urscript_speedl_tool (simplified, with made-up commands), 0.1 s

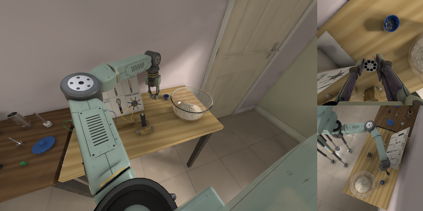R -33 444 568, 0 100 1, 96 0 -28, 32. Base. Camera 543, 0 69 73, 100 0 0

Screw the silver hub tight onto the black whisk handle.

speedl(in_tool([-0.130, 0.013, -0.088, 0.06, 0.06, -1.62]), a=5)
rq_move(255)
set_base([0.000, 0.000, 0.00])
